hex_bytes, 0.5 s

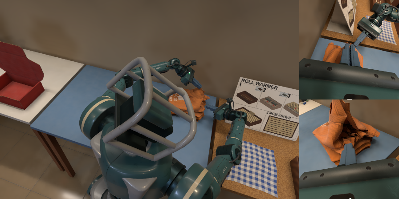R 400 901 799, -59 38 71, 77 0 64, 0. L 331 794 870, 79 56 -27, -32 0 -95, 2. Base. Camera 1808, 3 73 68, 100 -4 0

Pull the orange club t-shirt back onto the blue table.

7CE7CF7CD86A74B7D1DD1800800800800800800FD4800800800
